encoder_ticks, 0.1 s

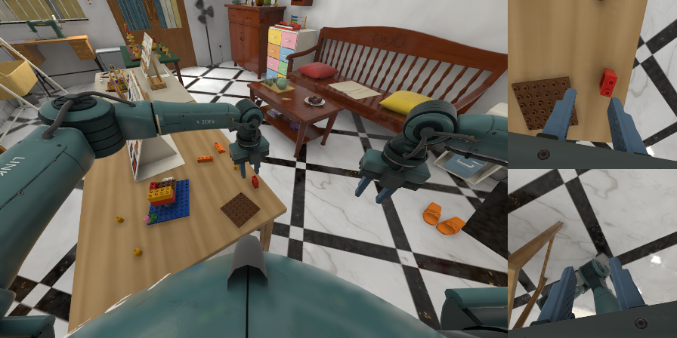R joints 102 74 -104 125 -88 87 -104, 358 -307 145, -1 0 -100, -45 -89 0, 39. L joints 91 10 -102 76 -86 79 -91, 498 1 90, 0 0 -100, 39 -92 0, 38. Torso joints 318. Base. Head -1 46. Camera 110 -2 507, 69 -2 -72, -3 -100 0
3213,2896,868,3467,1045,3038,869,39,3083,2160,890,2914,1067,2944,1007,38,318,0,0,2048,2031,2572

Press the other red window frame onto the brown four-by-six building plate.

3213,2896,868,3467,1046,3038,869,39,3067,2122,885,2874,1058,2933,1009,38,318,0,0,2048,2031,2572
